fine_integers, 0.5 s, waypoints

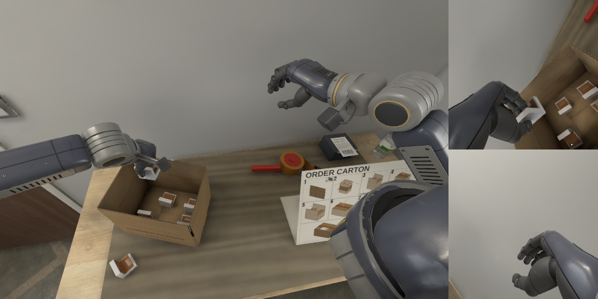R 442 -289 517, 55 15 -82, 79 21 57, 25, tips 15 26 124, 21 67 126, 4 66 125, -13 67 121, -27 69 109. L 501 80 304, 1 27 -96, -85 51 13, 9, tips 14 -34 124, 21 -58 125, 4 -58 125, -13 -55 121, -28 -55 110. Base. Head -20 50. Camera 106 -28 802, 60 -22 -77, -34 -94 0
44242,-28854,51725,16412,21352,6708,2519,1504,2647,12444,2146,6706,12569,442,6626,12513,-1284,6740,12139,-2727,6919,10937,50113,8039,30441,-14443,25999,3550,853,1428,-3431,12391,2148,-5806,12509,369,-5762,12535,-1291,-5516,12115,-2800,-5514,10952,0,0,0,-3498,8724

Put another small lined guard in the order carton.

44288,-28828,51713,16411,21351,6717,2526,1515,2587,12444,2145,6711,12568,444,6632,12510,-1283,6746,12136,-2719,6894,10935,54868,11768,11581,-14440,26004,3605,0,1525,-4332,12091,2103,-5188,12304,388,-5425,12405,-1276,-5418,12075,-2794,-5510,10953,5,9,3,-3518,8722
